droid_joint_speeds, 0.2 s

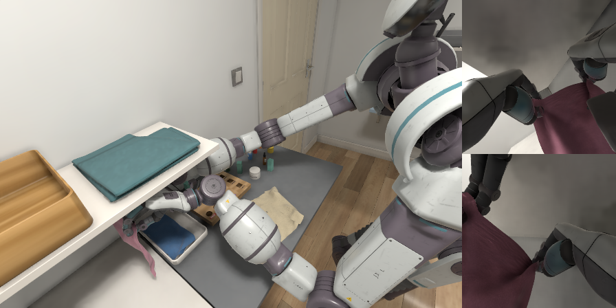R joints 77 7 -63 63 55 9 -6, 944 252 249, 62 63 -46, 32 33 89, 0, tips 18 48 154, 30 59 154, 5 60 154. L joints 39 13 -18 110 -63 -72 59, 778 319 249, 58 59 -56, -39 -40 -83, 0, tips 22 -52 150, 29 -69 153, 6 -68 152. Torso joints 484. Base. Camera 352 606 755, 28 -78 -57, -96 -27 -9

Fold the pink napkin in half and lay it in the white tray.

[0.00, 0.00, 0.00, 0.00, 0.00, 0.00, 0.00, 1.00, 0.000, 0.000, 0.000, 0.000, 0.000, 0.000, 0.000, 0.000, 0.000, 0.00, 0.00, 0.00, 0.00, 0.00, 0.00, 0.00, 1.00, 0.000, 0.000, 0.000, 0.000, 0.000, 0.000, 0.000, 0.000, 0.000, 0.000, 0.000, 0.000, 0.00]
